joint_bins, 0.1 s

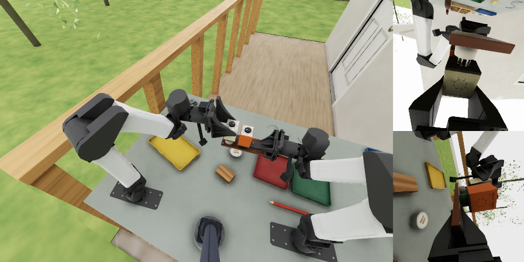R joints 8 -3 157 -53 18 81, 283 -93 153, 17 98 -6, 3 5 100, 10. L joints 30 -5 143 -65 27 14, 291 -12 226, -6 -99 13, 100 -6 2, 49. Camera -86 20 641, 62 16 -77, 26 -97 0

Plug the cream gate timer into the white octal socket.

128 128 128 127 128 129 0 128 128 128 127 128 128 152
